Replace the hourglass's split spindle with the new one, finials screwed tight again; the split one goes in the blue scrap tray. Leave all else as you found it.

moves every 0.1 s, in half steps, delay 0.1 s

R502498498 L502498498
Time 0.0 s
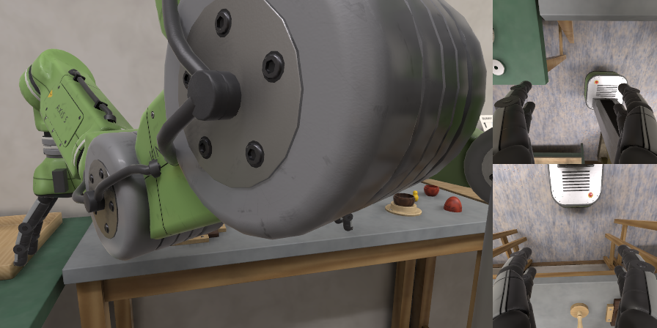C511 R528555390500600500402500479126t518426647i518574647m482574647r482426647e577515336 L433555368500600500598500521126t518574647i518426647m482426647r482574647e483515313

R502494498 L502492498
R502480498e500482500 L502480498e500482500
R500462498e500466500 L500462498e500466500
R500448498e500452502 L500448498e500452502
R502448498e500450500 L502446498e500450500
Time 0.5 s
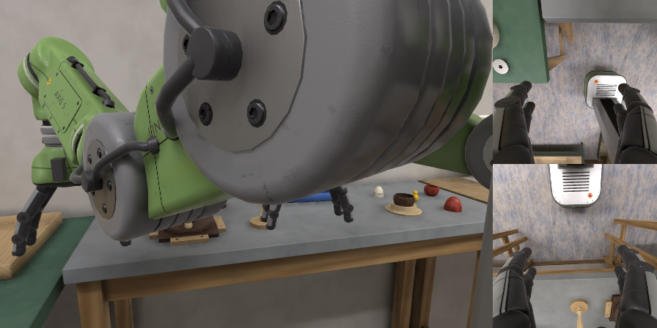C511 R528549390500600500402500479126t518426647i518574647m482574647r482426647e577512336 L433549368500600500598500521126t518574647i518426647m482426647r482574647e483512313

R502452498e500452500 L502450498e500452500
R502458498e500458500 L502456498e500456500
R502468498e502464498 L502468498e502466498
Re502480498 Le502482498
hold
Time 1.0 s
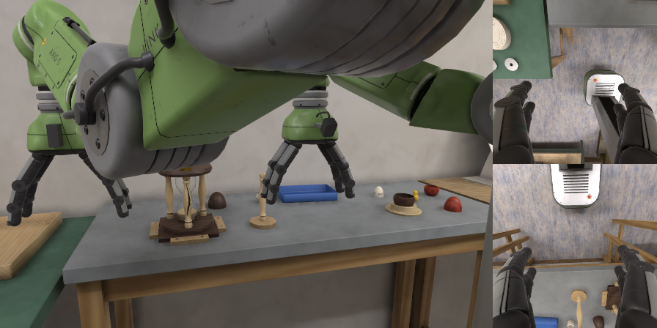C511 R528539390500600500402500479126t518426647i518574647m482574647r482426647e577500336 L434539368500600500598500521126t518574647i518426647m482426647r482574647e483500313

hold
hold
hold
R493490507500496500500t500503500i500497500m500497500r500503500 L493490505500506500500t500497500i500504500m500504500r500496500
R481480517500492500500t500509500i500491500m500491500r500509500 L483480515500512500500t500491500i500509500m500509500r500491500e479498523
R466466530500488500500t500512500i500488500m500488500r500512500e464482538 L470466529500522500500t500488500i500512500m500512500r500488500e467488536
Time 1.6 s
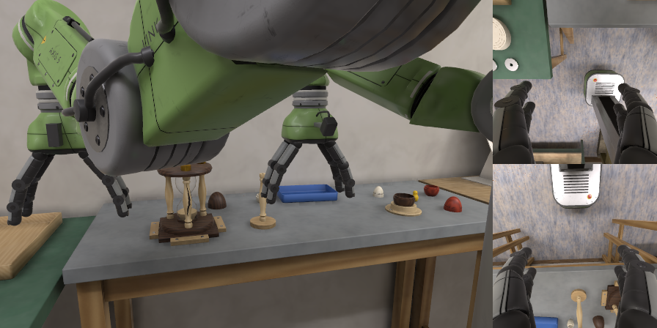C511 R527538391500600500403500478126t518427647i518573647m482573647r482427647e577499337 L433538368500600500598500520126t518573647i518427647m482427647r482573647e482499314

R455456542500482500500t500510500i500489500m500489500r500511500 L462456540500530500500t500489500i500511500m500511500r500489500e458478547
R443448554502478502500t500508500i500489500m500489500r500511500e472478531 L452446550500536500500t500492500i500511500m500511500r500489500e451462554
R438444557502476502500t500506500i500489500m500489500r500511500 L447442555502540500500t500494500i500511500m500511500r500489500
R438440559500476500500t500505500i500489500m500489500r500511500 L447440555502542500500t500495500i500511500m500511500r500489500
R442438558500474500500t500506500i500489500m500489500r500511500 L449440555502544502500t500495500i500511500m500511500r500489500
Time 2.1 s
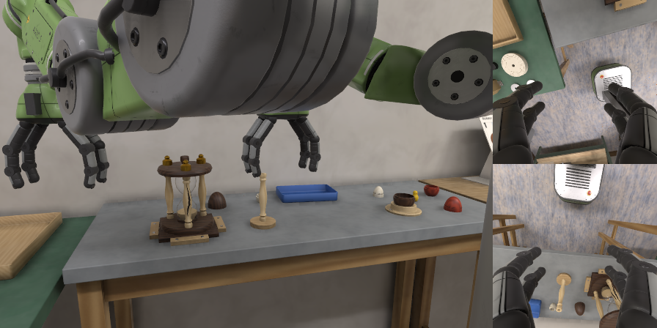C511 R515528403500600500407500462098t518442647i518556647m482556647r482444647e565490349 L422527379501600500600499493097t518558647i518444647m482444647r482556647e471492326

R460450551502472502500t500507500i500489500m500489500r500511500 L463448554502546502500t500493500i500511500m500511500r500489500
R481462547502466502500t500508500i500489500m500489500r500511500 L482462554502552502500t500492500i500511500m500511500r500489500
R510478543502458502500t500508500i500489500m500489500r500511500 L506478552502558500500t500491500i500512500m500512500r500488500
R535488541502448502500t500509500i500488500m500488500r500512500 L522488553502566500500t500491500i500512500m500512500r500488500
R553496541502442502500t500509500i500488500m500488500r500512500 L532492555502568502500t500491500i500512500m500512500r500488500
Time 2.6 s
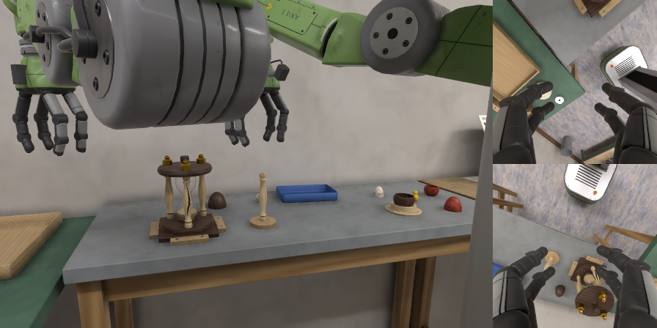C511 R506517417500600499422500437071t518452647i518540647m482540647r482460647e555478362 L414517394500600500587499450071t518547647i518460647m482460647r482540647e461481339

R560498540502438500500t500508500i500494500m500494500r500506500 L534494557502568502500t500492500i500505500m500505500r500495500
R562498536502436500500t500511500i500494500m500494500r500506500 L536496558502568500500t500489500i500505500m500505500r500495500
R565500533502436500500t500512500e526500513 L536498556500570500500t500488500i500504500m500504500r500496500
R568500529500438500500t500504499i500492498m500492498r500508498e526506513 L538496556500570500500t500497499i500508498m500508498r500492498
R570498528500438498500t500514496i500477492m500477492r500523492 L542496555502568500500t500486496i500524492m500524492r500476492
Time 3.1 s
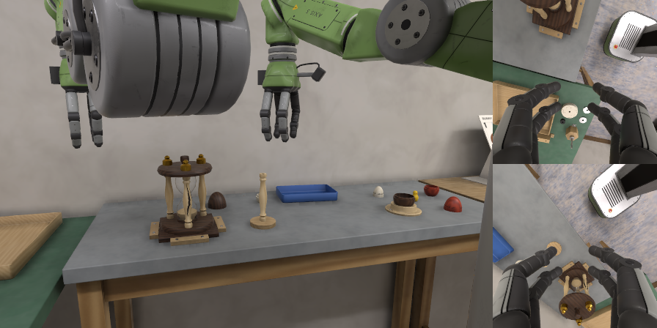C511 R521516427499600500466500406044t518468647i518528647m482528647r482472647e562475364 L422516409500600500541500409045t518532647i518471647m482471647r482529647e462481349

R572496526500436498500t500502499i500498499m500498499r500502499 L546492556502568500500t500498500i500502500m500502500r500498500
R575498522500434500500t500512498i500489497m500489497r500511497 L551494554502568500500t500487498i500512497m500512497r500488497
R578500519502436500500t500497502i500512504m500512504r500488504e529518510 L553494553502568500500t500503502i500488504m500488504r500512504e521464530
R580498517502436500500 L555496551502568500500
R583500516500436498500e529518508 L556496549502570500500e523466531
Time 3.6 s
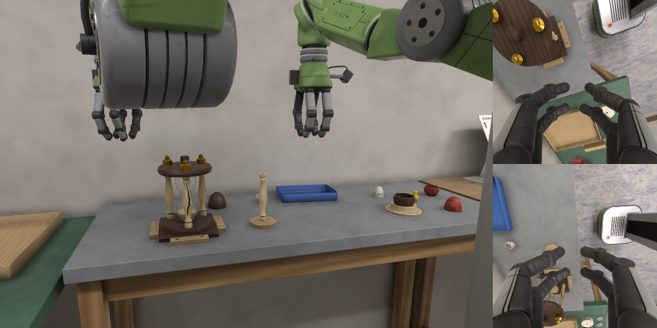C511 R539516434499600500523500403021t518479645i518516644m482516644r482484644e570475365 L434515424500600499481499402020t518521645i518484644m482484644r482515644e465478358

R581500513500438498500e527512509 L560498548500570500500e523478531
R573500510500444500500e525508507 L562496548502570500500i500498500m500498500r500502500e524482533
R564500508500450500500e524500503 L564496547502570500500
R548498505500464498500e516500503 L567494543502568500500e514498521
R531498500500476498500 L568496539500568500500
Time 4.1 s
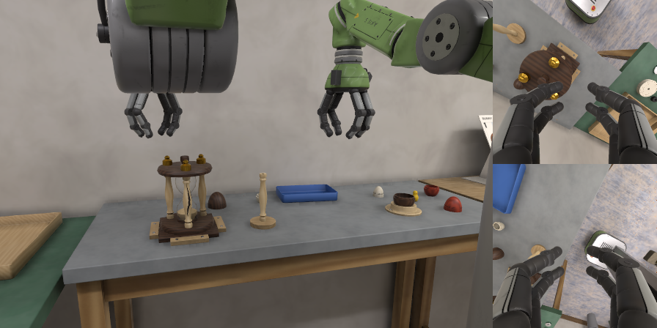C511 R558516437499600500568501427036t518473647i518526647m482526647r482474647e577478366 L449515437500600500427500431036t518527647i518474647m482474647r482526647e472472366

R515496497 L571496536500568500500
L573496534500570500500
R500500498500500500500 L574496530502570498500
R500500498 L574496528502568498500
L567496523502560500500
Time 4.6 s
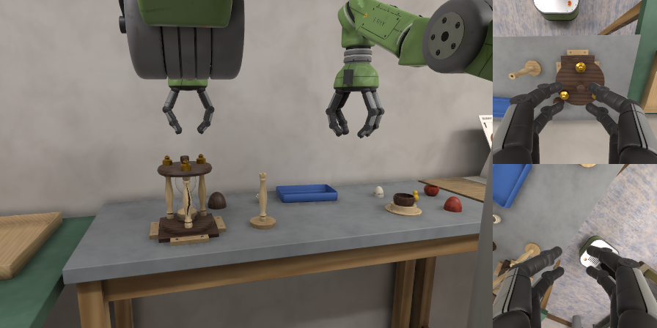C511 R562516438500600500576500435036t518473647i518526647m482526647r482474647e579477366 L467514447500600499401500487037t518527647i518474647m482474647r482526647e480471374

L557496519500550500500
L543496510500538500500
L529498506500526500500
hold
L505498497502504498500
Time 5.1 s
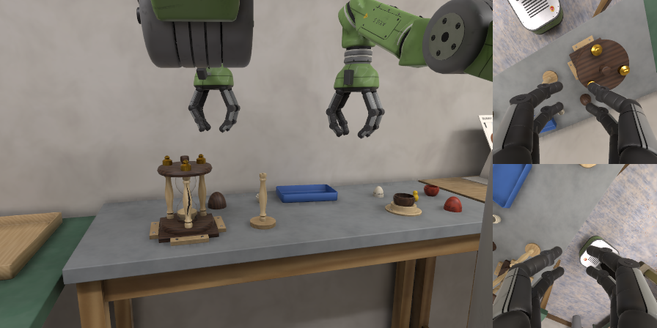C511 R563516438500600500576500435036t518473647i518526647m482526647r482474647e579477366 L481514452499600499404499528037t518527647i518474647m482474647r482526647e486470378

L501498496502500498500
L499498496
hold
hold
hold
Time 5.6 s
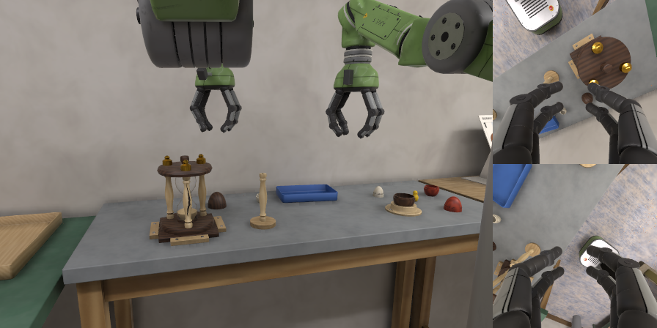C511 R562516438500600500576500435036t518473647i518526647m482526647r482474647e579477366 L481514453500600500404500529037t518527647i518474647m482474647r482526647e486471377

hold
hold
R499496494 L500498492
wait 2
L501496496
hold
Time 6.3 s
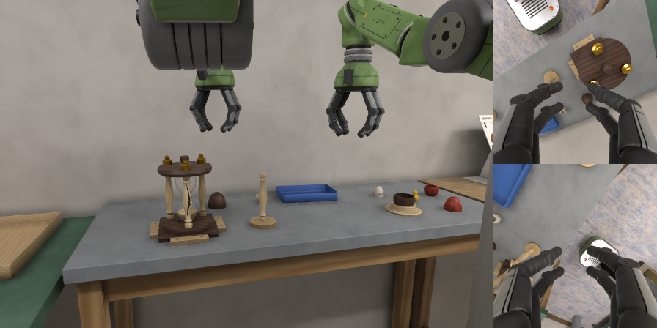C511 R562516437500600500576500435036t518473647i518526647m482526647r482474647e579477365 L481514452500600500404500529037t518527647i518474647m482474647r482526647e486471377

hold
B504495507
B511485521
B521474538
B529465552
B536458562
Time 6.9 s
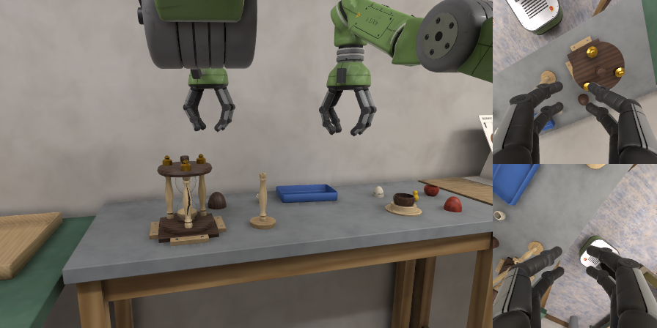C511 R558515442500600501579500439036t518473647i518526647m482526647r482474647e579477373 L476513452500600501403500524037t518527647i518474647m482474647r482526647e486471379

B539453569
B541451572
B540452571
B537457565
B531463555
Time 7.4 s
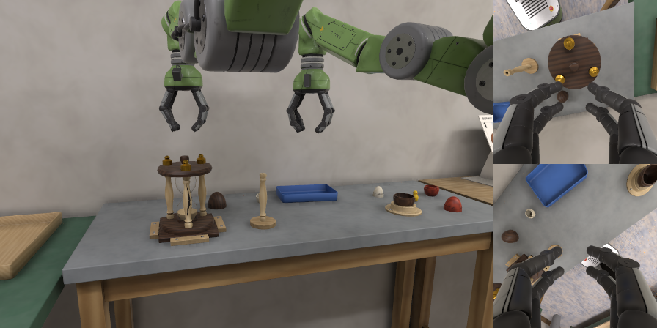C511 R541516469499600500591500460036t518473647i518526647m482526647r482474647e577477404 L459514459500600500400500500037t518527647i518474647m482474647r482526647e485471388

B523472542
B514483526
hold
hold
hold
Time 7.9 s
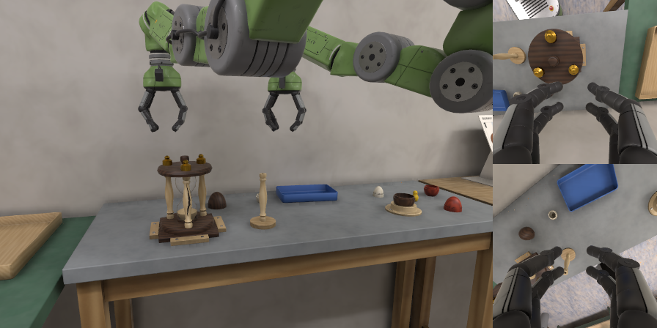C511 R527517480500600499596500472036t518473647i518526647m482526647r482474647e572477420 L447514460500600500401500487037t518527647i518474647m482474647r482526647e483471392

hold
hold
hold
hold
R502500498
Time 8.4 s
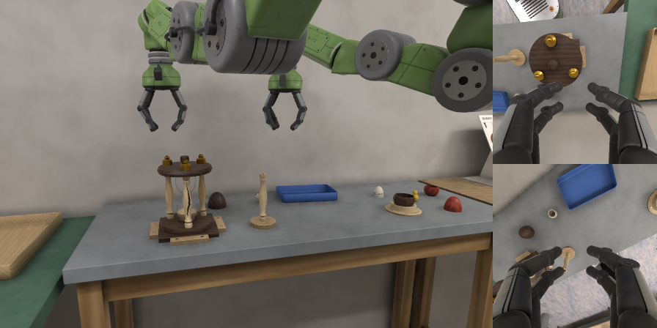C511 R527516479500600500596500472036t518473647i518526647m482526647r482474647e572477420 L447514458500600500401500487037t518527647i518474647m482474647r482526647e483471393

hold
hold
hold
hold
hold
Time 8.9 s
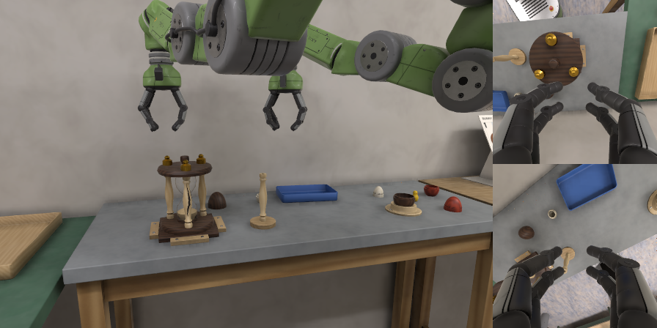C511 R527516479500600500596500472036t518473647i518526647m482526647r482474647e572477420 L447514458500600500401500487037t518527647i518474647m482474647r482526647e483471392

hold
hold
hold
hold
hold
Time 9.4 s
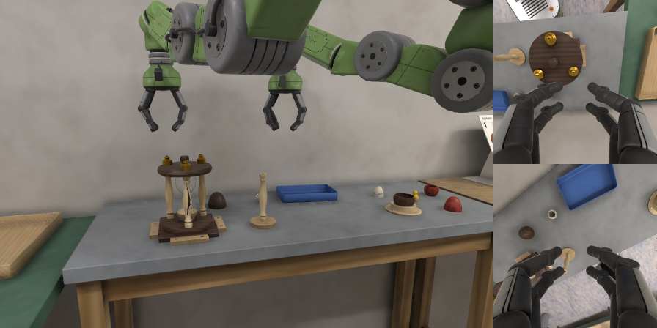C511 R527516479500600500596500472036t518473647i518526647m482526647r482474647e572477420 L447514459500600500401500487037t518527647i518474647m482474647r482526647e483471393

hold
hold
L503514496t500498500i500501500m500501500r500499500
L503532496t500497499i500503499m500503499r500497499
L505550495t500494498i500509498m500509498r500491498
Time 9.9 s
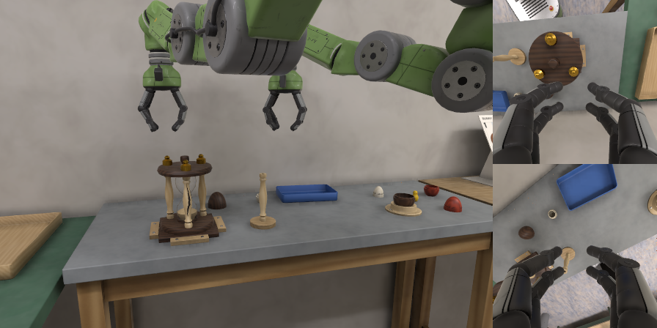C511 R527516479500600500596500472036t518473647i518526647m482526647r482474647e572477420 L447515459500600500401500487036t518526647i518474647m482474647r482526647e483472392

L505560493t500499500i500501500m500501500r500499500
L505564493t500496499i500505499m500505499r500495499
L505562493500502500500t500501501i500498501m500498501r500502501
L503550494
L503538494t500500501i500500501m500500501r500500501
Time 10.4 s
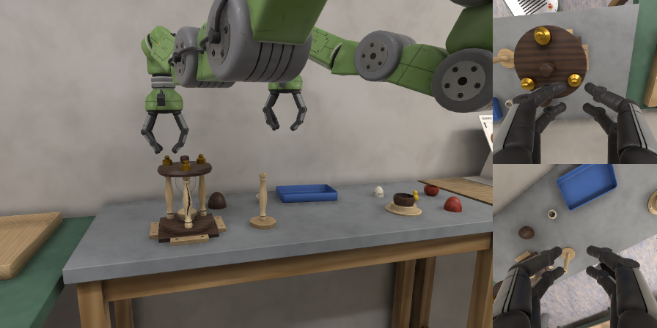C511 R527516479500600500596500472036t518473647i518526647m482526647r482474647e572477420 L448530458500600500401500488026t518521646i518479646m482479646r482521646e484481391

L503518496t500493500i500507500m500507500r500493500
L503504496t500499500i500502500m500502500r500498500
Lt500495499i500507498m500507498r500493498
Lt500501500i500499500m500503500r500497500
Lm500504500r500496500
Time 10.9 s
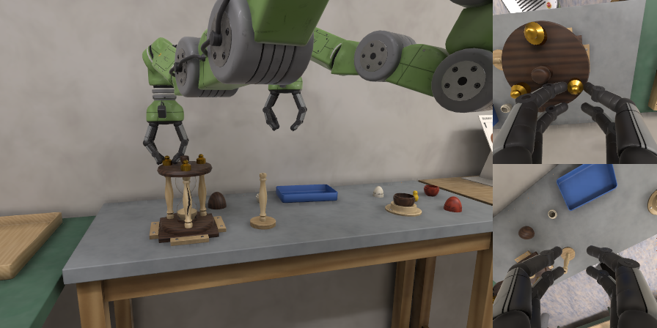C511 R527516479500600500596500472036t518473647i518526647m482526647r482474647e572477420 L448535458500600500401500488022t518520646i518481646m482482646r482518646e485484390

hold
Lt500499500i500502500m500501500r500499500
Lt500494499i500508498m500505498r500495498
L501498496500496500500t500498500i500502500m500501500r500499500
L497498495500472500500
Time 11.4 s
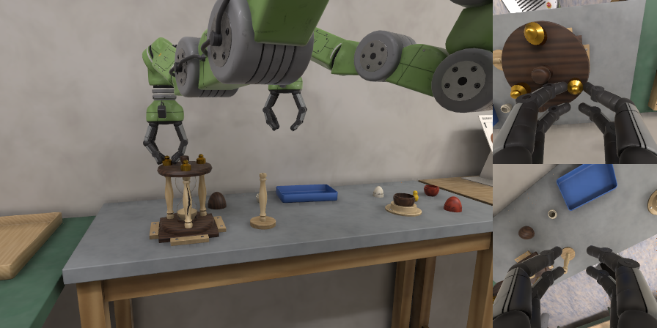C511 R527516479500600500596500472036t518473647i518526647m482526647r482474647e572477420 L448535458500600500401500488020t518518647i518482646m482487645r482513645e485484390

L493498495500442500500t500496498i500506498m500503499r500497499
L489498492502412500500t500492497i500512496m500509497r500491497
L488498488500392500500t500490496i500515494m500512495r500488495
L489498484500380500500t500490497i500514495e493490495
L491498482500376500500
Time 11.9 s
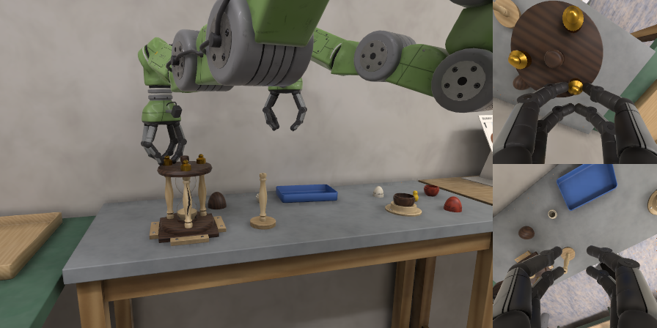C511 R527516479500600500596500472036t518473647i518526647m482526647r482474647e572477420 L446535456500600500431500428018t518518646i518483646m482494643r482506643e484482389

L496498479500376500500m500506498r500494498
L500498480500376500500
L504498480500378500500
L508498481500382500500
L509498483500394500500e506494489
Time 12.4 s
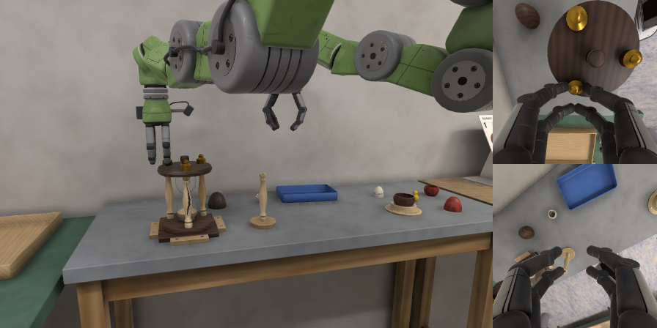C511 R527516479500600500596500472036t518473647i518526647m482526647r482474647e572477420 L445535452500600500533500406018t518517646i518483646m482494644r482506644e484479386

L510498488500412500500t500493497i500510496m500505498r500495498e503502493
L508498491500446500500t500498499i500504499m500502499r500498499
Lt500501500i500499500m500499500r500501500
L502496498i500499500
L502494498500504500500t500502500i500498500m500498500r500502500
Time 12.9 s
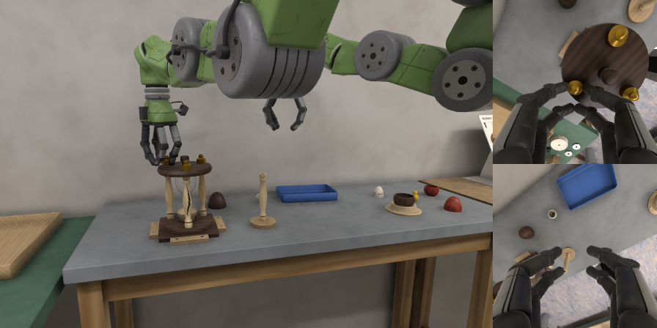C511 R527516479500600500596500472036t518473647i518526647m482526647r482474647e572477420 L446535450500600500576500434020t518518647i518482646m482493644r482507644e485479383

L498492502500528500500t500502500i500498500m500497500r500503500
L495492505500560500500t500504500i500496500m500493501r500507501
L492494509500588500500t500503500m500489502r500511502
L494498511500608500500t500501500i500498500m500490502r500510502
L497498514500618500500m500492502r500508502
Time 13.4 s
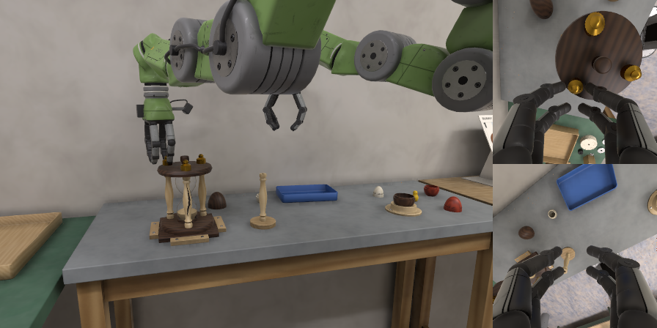C511 R527516479500600500596500472036t518473647i518526647m482526647r482474647e572477420 L445534452500600500537500407029t518522647i518478647m482485645r482515645e484479385

L503498517502622500500i500501500
L507498516502624500500
L510498512500624500500
L512498510500622500500m500499500r500501500
L515502509500618500500t501497500i500503500m500503500r500497500
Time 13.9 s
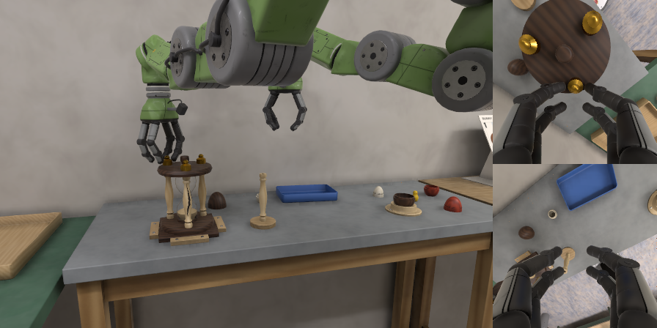C511 R527516479500600500596500472036t518473647i518526647m482526647r482474647e572477420 L446534456500600500435500424027t518522647i518478647m482479647r482521647e483481389

L515504505502606500500t501495500i500505500m500505500r500495500
L514504503502588500500t500495500
L510502500500554500500t500498500i500505500m500505500r500495500
L505502497i500502499m500502499r500499499
Lt500495498i500507498m500506498r500494498
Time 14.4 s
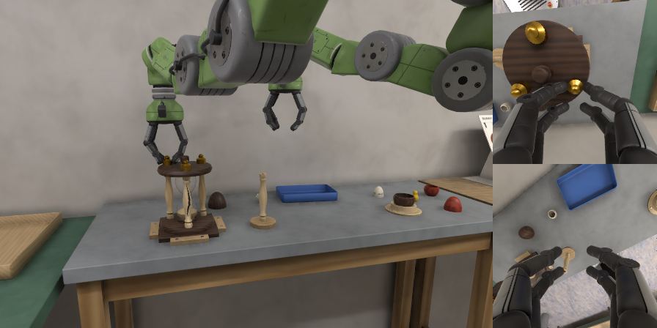C511 R527516479500600500596500472036t518473647i518526647m482526647r482474647e572477420 L448535458500600500401500488021t518519647i518482647m482484647r482516647e484484390

Re497498504 L501500496502494500500t500491497i500512496m500510496r500490496e497512504
L497500495502470500500t500489496i500514495m500512495r500488495e496506501
L493500495500442500500
L489498492500412500500t500489496i500514495r500494498
L488498488500392500500e493490497
